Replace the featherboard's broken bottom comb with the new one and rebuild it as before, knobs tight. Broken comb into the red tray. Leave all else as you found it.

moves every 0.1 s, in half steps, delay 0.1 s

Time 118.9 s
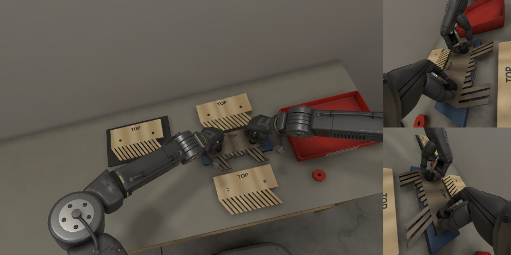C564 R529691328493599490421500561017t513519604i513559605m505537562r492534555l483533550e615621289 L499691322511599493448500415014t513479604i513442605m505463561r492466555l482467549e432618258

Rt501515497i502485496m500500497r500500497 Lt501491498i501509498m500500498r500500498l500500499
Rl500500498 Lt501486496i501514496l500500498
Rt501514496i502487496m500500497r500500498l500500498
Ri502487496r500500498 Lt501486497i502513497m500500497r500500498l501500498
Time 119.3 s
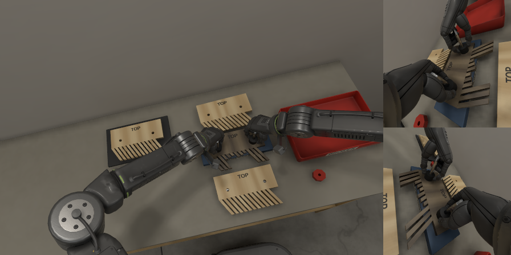C564 R529691328493599490421500561012t513522604i513556605m505537559r492534553l482533548e615621289 L500691322511599493448500415013t513478604i513443605m505463559r492466553l482467548e432618258

Rm500500497r500500498l501500498 Lr500500498
Rr500500498 Lm500500497r500500498l501500498
Lt501489497i501511497m500500497r500500498l500500498
Rm500500498r500500498l500500498 Lr500500498
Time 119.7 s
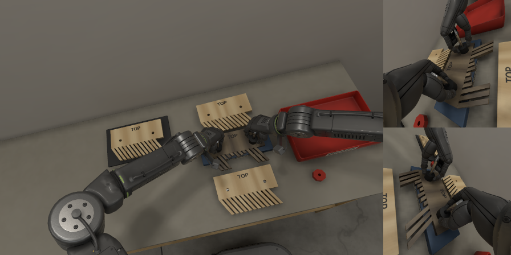C564 R529691328493599490421500561012t512522604i514556605m505537556r492534550l483533546e615621289 L500691322511599493448500415012t513478604i514443605m505463556r492466551l483467546e432618258

Lm500500498r500500498l500500498
Lt501493498i501507498m500499498r500499498l500499498
R500496498t502514496m500500498r500501499l500501499 L500496498t501495499i501505499m500499499l500499499
R500484498 L500484498
R500466498e502480498 L500466498i500505499m500500501r499499500l500499500e502478498
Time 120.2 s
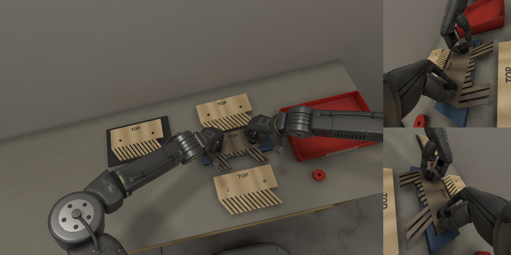C564 R529691328493599490421500561012t512522604i514556605m506537554r492534549l482533544e615621289 L500691322511599493448500415013t513479604i513443605m505462553r492466548l482466544e432618258

R500436498e506466494 L500436498t500494499
R500408496500502502500m500501499r499501499l500501499e510454490 L500406498
R502384496e514446486 L500384496500498502500
R504374492500506500500 L498374496500494500500t500492498i501507498
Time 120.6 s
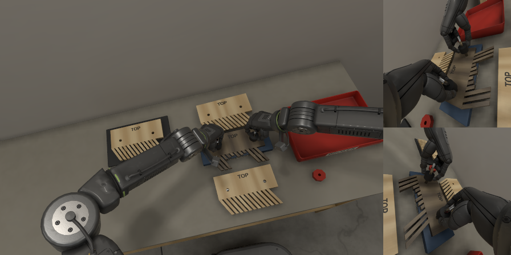C564 R529684328493599490421500561012t512522604i514556605m506537553r492535548l482534543e616616288 L499684322511599493448500415014t513479604i513443605m505462554r491465548l482465544e432613257

R516384478500510500500 L488384494500490500500t500491498i501508498m500500499r500499499
R530404462500514500500 L474404490500486500500t501493498i501507498
R550440440500518500500t503513496i501486496r500501499 L458440486500484500500i501506499
R564476422500520500500 L446474482500482500500t501495499i501505499m500500501
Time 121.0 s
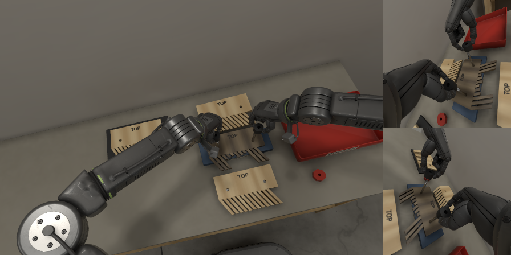C564 R531665326492599491424500565012t513522604i514556605m505538552r491535547l482535543e620608285 L498666322511599494452500412013t512478604i513443605m505462554r491464548l482465544e430605252

R572516416500522500500 L440516482500482500500r500500501
R570550416498522500500e570520454 L440548482500480500500
R566578422498522500500e560536462 L444578484500480500500e476526480
R560598426498520500500 L448596484500478500500
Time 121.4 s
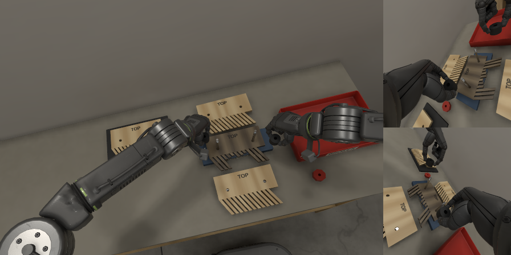C564 R541665314491599492432499573012t514522604i512556605m506538552r491536547l482535543e632607277 L489665319512599495460500408013t512479604i513443605m505462554r491464548l482465544e424605247

R556608430498520500500 L450608484498478502500
R556612432500520500500 L452610484500478502500
R552610436500520500500 L454610486500478500500
R550604438500520498500 L458604486500478500500
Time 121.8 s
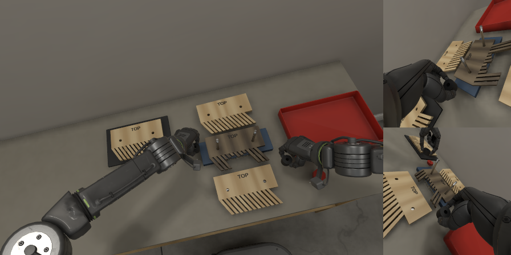C564 R551681304490599493440500580012t514522604i512556605m506538552r491536547l482535542e640616272 L481681317512599496472500404014t512479604i513443605m505462554r491464549l482465544e421611244

R540588450500516498500t500513497 L464590488500482500500
R530570460500512498500e516538484 L474572490500486500500e498540502
R518548476e508526492 L484548494
R510528486500504500500e502512498 L492528496
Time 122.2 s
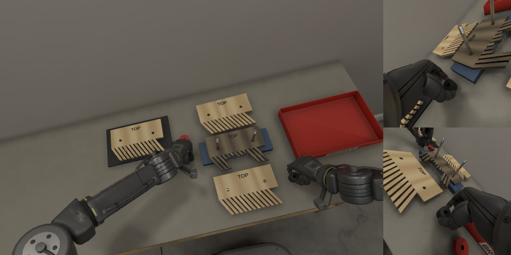C564 R557695296490599494448500586013t513522604i512556605m506538552r491536547l482535542e645626268 L475696316512599497482500402013t512479604i513443605m505462554r491464549l482465544e419620244

R504514494
hold
L500500498
hold
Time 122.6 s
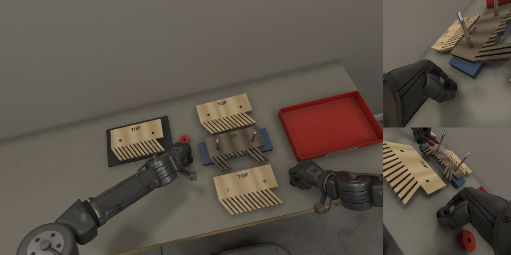C564 R559699294490599494450500586013t513522604i512556605m506538552r491536547l482535542e645627267 L474699315512599497483499401013t512479604i513443605m505462554r491464549l482465544e419622244

hold
hold
Rt501511498i502490498 Lt501495499i500504499
Rt500504499i500497499 Lt500498500i500501500
R500498498t500499500i500501500 Lt500501500i500499500
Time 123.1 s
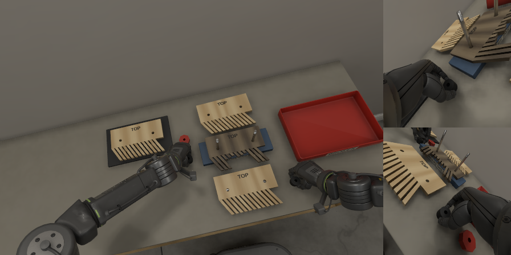C564 R559699294490599494450500586013t513522604i513556605m506538552r491536547l482535542e645627267 L474699315512599497483500401014t512479604i513443605m505462554r491464549l482465544e419622244

L500498498t500502500i500499500
R500496498 L500496498t500500499i500501500
R500488498500502504500t500499500 L500488498500496494500t500501500i500499500
R500478498498504506500t500497500i500502500 L498478498500490488500t500503500i500496500
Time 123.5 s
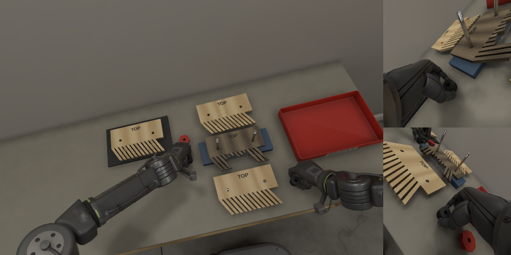C564 R559699294490599494450500586015t513520604i512558605m506538552r491536547l482535542e645627267 L474699315512599497483499401016t512480604i513442605m505462554r491464549l482465544e419622244

R500464500496508510500t500493500i500507500m500499503r500500501l500499501 L498462498500482480500t500506500i500494500m500501503r500500502l500500501
R500454506494510512500m500499505r500498505l500498504 L498454498500476474500t500505500m500500505r500500503l501502503
R492454524492514516500t500496500r500499504l500499503 L504454500500474470500m500501506r500502505l500502504
R484460548492516520500m500500505r500499506l500500504 L510460506498474468500t501502500i500498500r500501503
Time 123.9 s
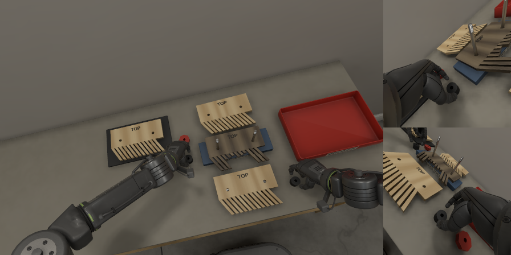C564 R558694295484598492453499588024t513514604i512564605m506537556r491535549l482533545e647626265 L474694315523597499493501400023t512485604i513436605m505463558r491464551l482467546e417621241

R470474578490522526500m500500505l501500503e478490528 L520474510498476470500t501503500i500497500m500500503l500500503
R461484602488524530500t500498500i500502500r500499504l501499503e464492544 L528486516498476470500r500500502
R455494620486526532500m500500503r500500502l501499502e452500556 L534496518500478472500
R453498626486528532500r500500501e446504558 L536500518500478474500l500500501
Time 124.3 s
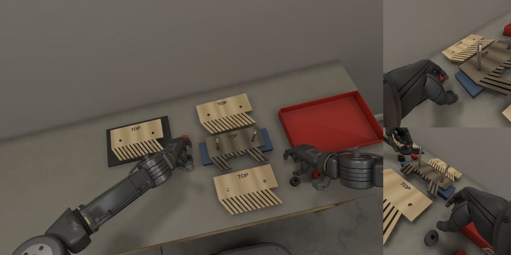C564 R553690306470595489463500593026t513513604i512566605m505537561r491534555l482533549e645624268 L478690317538592502506500400027t513488604i513434605m505463562r491466554l482467549e416622239

R451498626488528532500l500500501e442508558 L534500516500478476500
R455500618490526532500 L532500516500480476500
R463498596492522526500 L526498512500484480500
R472500572494516520500 L520498510500488486500
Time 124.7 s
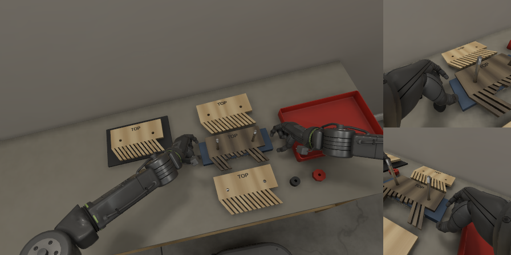C564 R545689326453587487477502597027t513512604i512567605m505537562r491534555l482533550e636625276 L483690321550586507517498402028t513488604i513433605m505463562r491466555l482467550e417627241

R484500542 L512498504
L506500500500496496500
hold
L502498498
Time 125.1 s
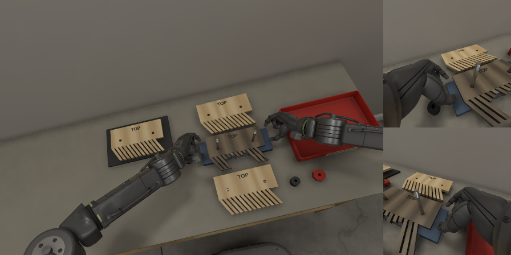C564 R542689333447584488482503598027t513512604i512567605m505537562r491534555l482533550e631626280 L485690322554584509521497402028t513488604i513433605m505463562r491466555l482467550e418629242

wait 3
R500506498 L502508498
R498516498 L502516498
R496528498500502500500 L504528500
R494534498 L506534502502502500500
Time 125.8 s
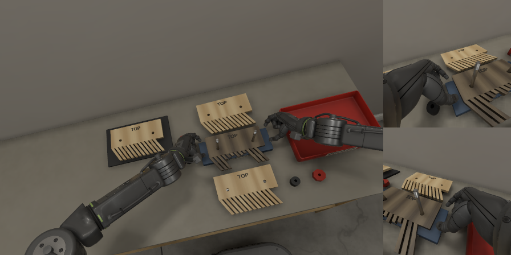C564 R542690333447584488482503598027t513512604i512567605m505537562r491534555l482533550e631627280 L486690322554584509522497402028t513488604i513433605m505463562r491466555l482467550e418630242

R490528496 L510530502
R488520496 L512522500e510512512
R486510494 L514510500e510502514
R486504494 L516504500e510498514
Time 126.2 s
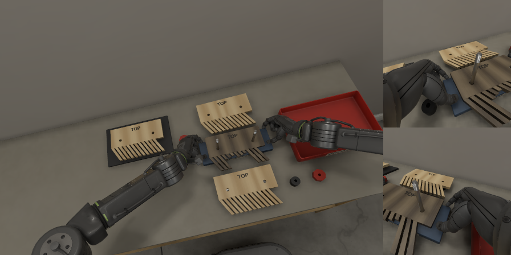C564 R541695333447584488483503598027t513512604i512567605m505537562r491534555l482533550e630631281 L487695323554584509521498402028t513488604i513433605m505463562r491466555l482467550e419633243

R486502496 L516504500e510506512
R486502496 L516502502t498500501e510506512
R486502496 L514504502
R488504496 L514504502
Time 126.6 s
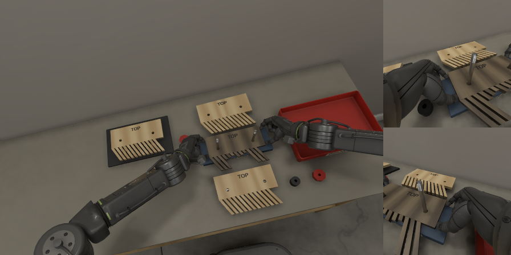C564 R539695333447584488483503598028t511512604i512567605m505537562r491534555l482533550e629631282 L488695323554584509521497402028t512488604i513433605m505463562r491466555l482467550e420632245

Rt503500501 L512506500
R490506496t505500501 Lt502500501i501501501
Ri502498501 Lt504501501
Rt506500501 Li502502501
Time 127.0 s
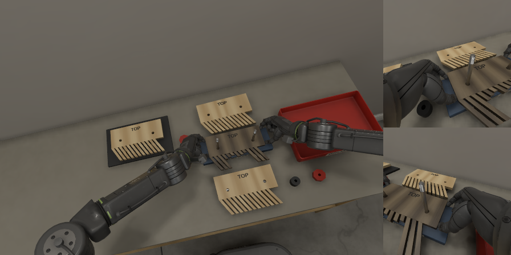C564 R539695333447584488483503598027t509513604i511568605m505537562r491534555l482533550e628631282 L489695323554584509521497402027t510487605i511432605m505463562r491466555l482467550e420632245

Rt507499501i503497501
Rt508499501 Lt506502500i503503500
Ri503496500
Rt509499501 Lt506502500
R490502494t509499501i503496500 L512504498t507502501i503503500
R490496494t510499501 L512496498t507502501
R490476494 L512478498i503504500
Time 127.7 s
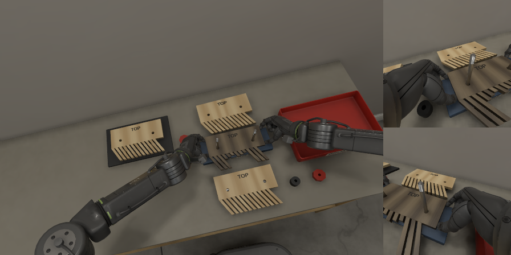C564 R539695333447584488483503599027t510512605i512567605m505537562r491534555l482533550e628631282 L489695323553584509521497402027t510487604i512432605m505463562r491466555l482467550e420632245

R490452494t511499501 L512454496t508503501
R490420494t511500500i503497500e504452500 L512420496t509502500e498482498
R490396492 L512396496t510501500i504503500
R490384492t512501500e498454500 L512384496e498434496
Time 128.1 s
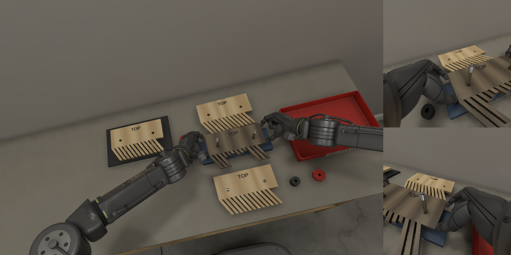C564 R539688333447584489483503599028t510511605i512566605m505537562r491534555l482533550e629628282 L489688323553584510522497402028t510489605i512434605m505463562r491466555l482467550e420630244

R490382492e504436494 L512382496t511501500e500422496
R490398492t513502500 L514398496
R490420492 L514420496t511500500
R488448492t514502499i503498500 L512448496t512500500i504502500
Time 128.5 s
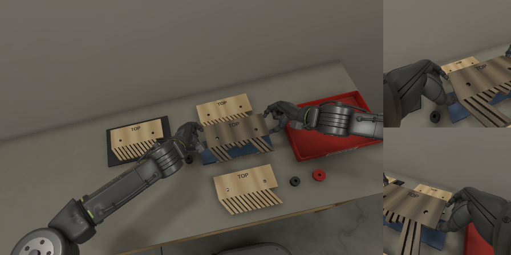C564 R539671333448584489484503599028t510511605i512566605m505537562r491534555l482533550e631618280 L489671323553584510522498402028t510489604i512434605m505463562r491466555l482467550e418620243

Ri503499500 L512472498t512499500
Rt515503499
Lt512499500i503501501
Lt513499500
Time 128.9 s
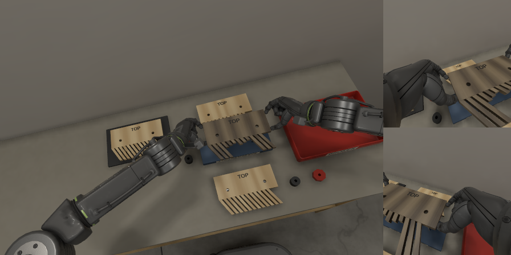C564 R539667333448584489483503599028t510511604i512566605m505537562r491534555l482533550e631615279 L488667323553584509521497402028t511489604i513434605m505463562r491466555l482467550e418617242

Rt516503500 Lt513499500
hold
Rt516503500 Lt514499500 B507501501
Rt517503500 B519502503
Rt517504499i503498501 Lt515498500 B529503506
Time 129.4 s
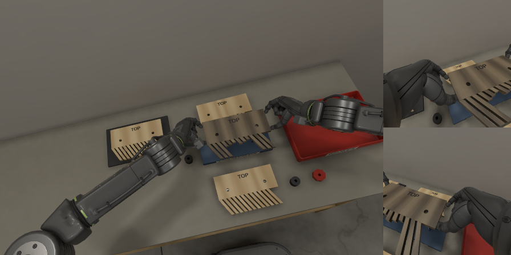C564 R538666334447584489483502599028t511511604i512567605m505537562r491534555l482533550e631615280 L488666324553584510521498402028t511488604i513433605m505463562r491466555l482467550e418617242

B532504506
Rt518504499 B525503505
R488494490 Lt516499500
hold
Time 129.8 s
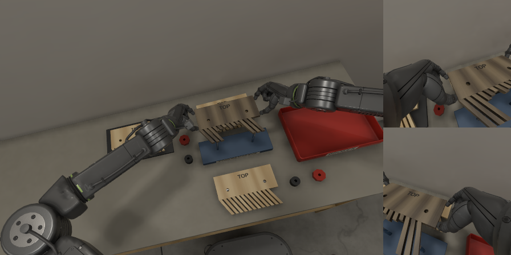C564 R532668347448585487481503598027t511512604i513567606m505537562r491534555l482533550e626615292 L482668337553584510523497403027t511488604i512433606m505463562r491466555l482467550e414617252

Rt518503499i503497500
Rt519503499 Lt517499500
Ri503497500
Rt519503499 Li504503500
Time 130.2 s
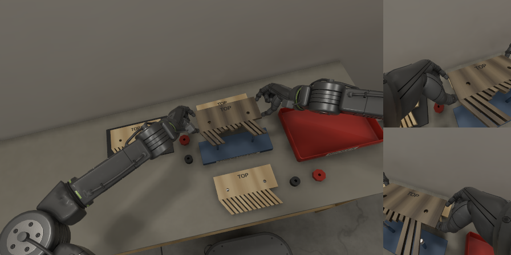C564 R533666344448584488481502598027t511512604i513567606m505537562r491534555l482533550e627615292 L483666333553584510523498403027t511488605i513433606m505463562r491466555l482467550e414617252

Rt520503499
hold
Lt517498499i503502500
R488498492 Lt518498499
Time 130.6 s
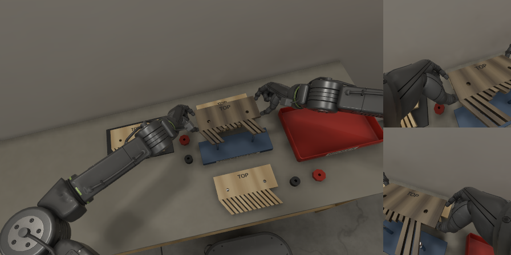C564 R533666345448584488481503598028t512512604i513567605m505537562r491534555l482533550e627615293 L483666334553584510523497403028t511488605i513434605m505463562r491466555l482467550e414617252

hold
Rt519504499i502497500
hold
Lt518497499
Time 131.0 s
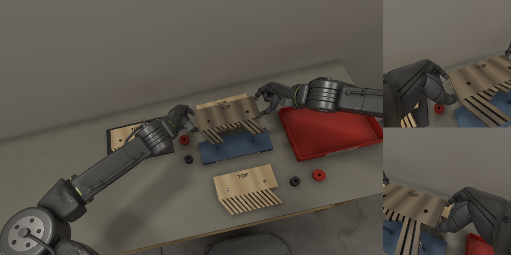C564 R533666345448584488481503598028t512511604i513566605m505537562r491534555l482533550e627615293 L483666334553584510522497403028t512488604i513433605m505463562r491466555l482467550e414617252

hold
Rt519505500
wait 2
R498498494t519505499i502498500 L526500498
R514500494t518505499 L542500498i502503500
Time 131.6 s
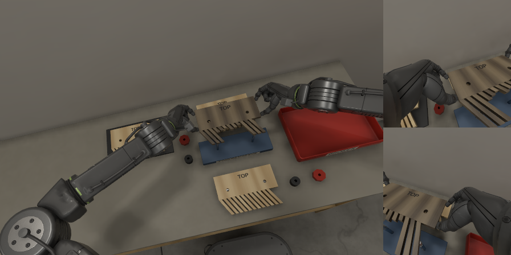C564 R533666345448584488481503598027t511512605i513566605m505537562r491534555l482533550e627615293 L483666334553584510522498403028t511488604i513433605m505463562r491466555l482467550e414617252

R542502494i501498500 L570502498
R568506496 L596504497
R596508495 L622506499e562504576
R616510497t518504498 L642508499t518497499
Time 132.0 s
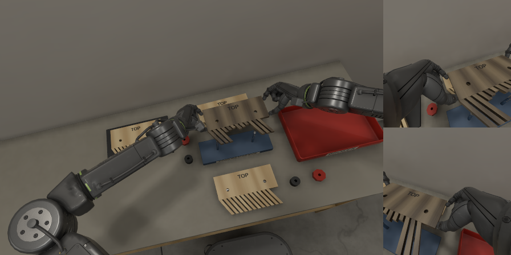C564 R541667345448584488481503598027t511512605i512567605m505537562r491534555l482533550e631616289 L491667335553584510522498403028t511488604i513433605m505463562r491466555l482467550e416618256

R628510497500500502500e568518428 L656510499500498498500
R634510497e564518424 L662510499
R636510497i502497500 L662510499i502503501
R636512497 L662512497t517496500
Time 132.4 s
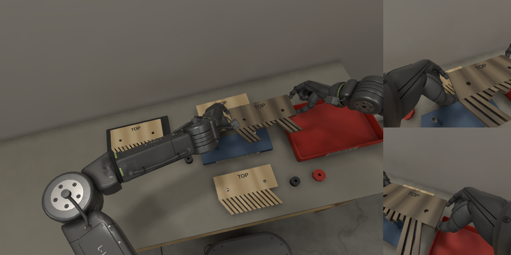C564 R562669346448584488481502598027t511513604i512567605m505537562r491534555l482533550e642619278 L512669335552585510523497403028t512488604i513433605m505463562r491466555l482467550e428618269

R634514497t517504499 L660514497e628520575
R632520497500500502500 L658518497i502503500e628524565
R628530497 L654530497e636528557
R624544497t517504500 L650542497t517497499e634538547
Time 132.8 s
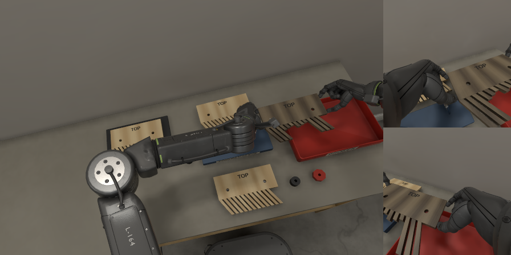C564 R585671347448584487480502598027t511512604i512567605m505537562r491534555l482533550e650623266 L535672336552585510523497403027t511488605i513433606m505463562r491466555l482467550e445621280

R618558497i503496500e510520476 L644556497502498496500e636550535
R612568497498500502500 L638566497
R600570495 L626568495i502503499e624576513
R586566496 L612564495e608588501
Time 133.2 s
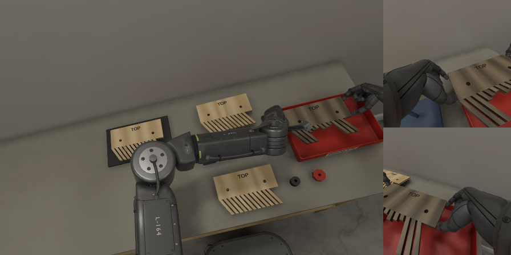C564 R605680347447584487480503598027t511512604i512567605m505537562r491534555l482533550e653626261 L555681337552585510523497403027t511488605i512434606m505463562r491466555l482467550e464627287

R562552496500500500500 L588550496t517496499e586588494
R540538496 L566534496e562578488
R516522494 L542520496e542554490
R500512494 Lt517495499
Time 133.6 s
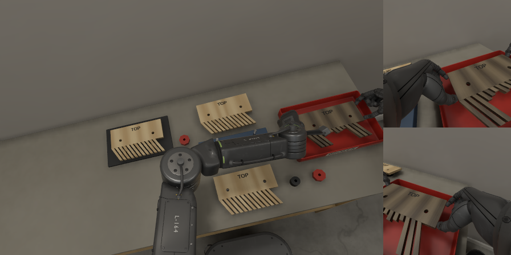C564 R618688348448584487480503598027t511512604i513567605m505537562r491534555l482533550e653627260 L567688337553584510523497403028t511489604i512434605m505463562r491466555l482467550e477639287

hold
Rt516504499 Li503502501
hold
Ri503495501
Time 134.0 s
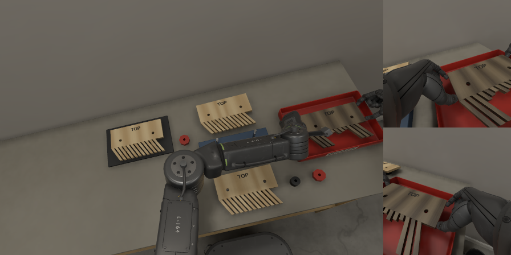C564 R619689348448584487480503598027t511513604i513567605m505537562r491534555l482533550e653628261 L568689337553584511523498403028t511488604i513433605m505463562r491466555l482467550e479643286

hold
L512498496i502503500
R484504494500500500500t516503500 L512502496500500500500
R484510494500500496500 L512508496500500504500e524516496
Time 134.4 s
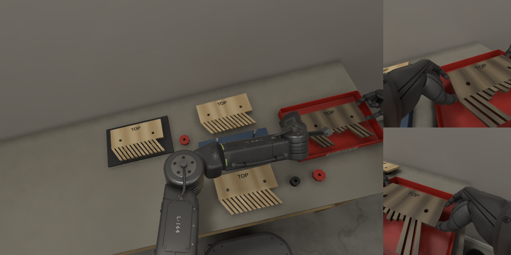C564 R619689348448584487480503598026t511513604i513567606m505537562r491534555l482533550e653628261 L568689337553584511524497403027t511488604i513433606m505463562r491466555l482467550e479643286

R482518494502498490500t515503500 L514516498498500510500t516495500e532526492
R482524494504498482500i502495499 L514522498496500518500e544532490
R480526494506498472500t515503499 L516524498494500526500e558528488
R480526494506500466500 L516526498494500534500
